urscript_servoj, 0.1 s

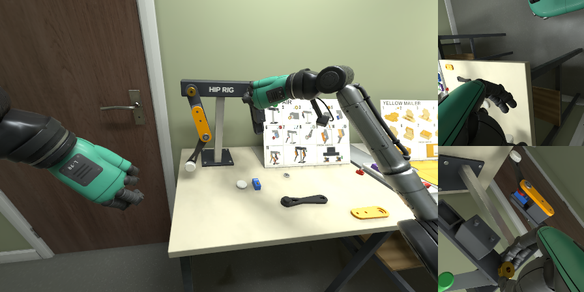R joints 76 43 -25 98 67 -61 -113, 706 -214 316, 100 -1 0, 1 87 -49, 18, tips 15 29 124, 24 62 126, 6 61 125, -10 43 56, -22 42 51. L joints 133 65 -101 124 107 -63 -84, 494 142 161, 71 -1 -70, 47 75 47, 52, tips 15 -13 125, 24 -80 126, 6 -80 125, -10 -40 66, -21 -39 59. Torso joints 144. Base. Camera 212 -15 406, 86 -16 -48, -16 -99 4
servoj([1.3191, 0.7478, -0.4409, 1.7110, 1.1736, -1.0595, -1.9789]) # right
rq_move(208) # right
set_thumb([0.015, 0.029, 0.124]) # right
set_index([0.024, 0.062, 0.126]) # right
set_middle([0.006, 0.061, 0.125]) # right
set_ring([-0.010, 0.043, 0.056]) # right
set_little([-0.022, 0.042, 0.051]) # right
servoj([2.3294, 1.1403, -1.7681, 2.1656, 1.8757, -1.0991, -1.4704]) # left
rq_move(116) # left
set_thumb([0.015, -0.013, 0.125]) # left
set_index([0.024, -0.080, 0.126]) # left
set_middle([0.006, -0.080, 0.125]) # left
set_ring([-0.010, -0.040, 0.066]) # left
set_little([-0.021, -0.039, 0.059]) # left
set_torso([0.144])
set_base([0.000, 0.000, 0.0000])

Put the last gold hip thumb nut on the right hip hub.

servoj([1.3182, 0.7487, -0.4400, 1.7100, 1.1741, -1.0589, -1.9804]) # right
rq_move(214) # right
set_thumb([0.015, 0.028, 0.124]) # right
set_index([0.024, 0.063, 0.126]) # right
set_middle([0.006, 0.062, 0.125]) # right
set_ring([-0.010, 0.042, 0.056]) # right
servoj([2.3290, 1.1392, -1.7683, 2.1649, 1.8755, -1.0988, -1.4700]) # left
set_index([0.024, -0.081, 0.126]) # left
set_base([0.000, 0.000, -0.0002])
